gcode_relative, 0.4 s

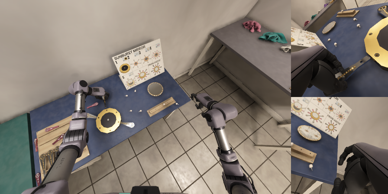R 470 -351 134, 13 3 -99, 96 26 13, 19, tips 15 23 108, 23 70 110, 5 43 74, -11 40 66, -27 38 59. L 545 348 34, 0 1 -100, -29 96 1, 23, tips 15 -27 124, 22 -64 125, 5 -66 125, -12 -43 56, -28 -40 51. Base. Head 0 66. Camera 220 0 786, 41 0 -91, 0 -100 0

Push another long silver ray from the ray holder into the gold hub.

T1 G91 G1 X0.0 Y0.0 Z0.0 A0.0 B0.0 C0.0 S18.4
T2 G91 G1 X-1.1 Y-0.3 Z-20.9 A0.7 B0.1 C0.3 S8.2
